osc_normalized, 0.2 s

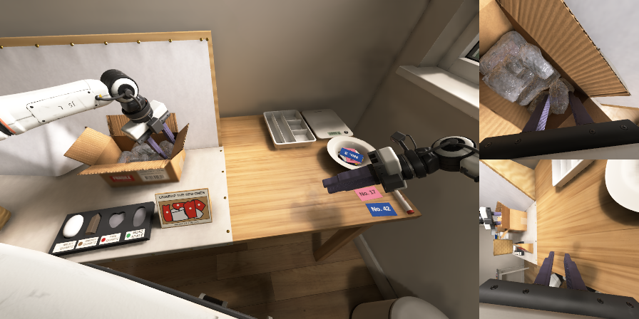R 501 -162 86, -9 76 -64, 8 -64 -77, 26. L 518 382 84, 20 -5 -98, 94 -27 21, 46. Base. Head 15 48. Camera 146 20 531, 65 17 -74, 26 -97 0

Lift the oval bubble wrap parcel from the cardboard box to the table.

[0.000, 0.000, 0.000, 0.000, 0.000, 0.000, 0.60, 0.004, 0.001, -0.001, -0.013, -0.001, -0.003, 0.34, 0.000, 0.000, 0.000, 0.000, 0.000]
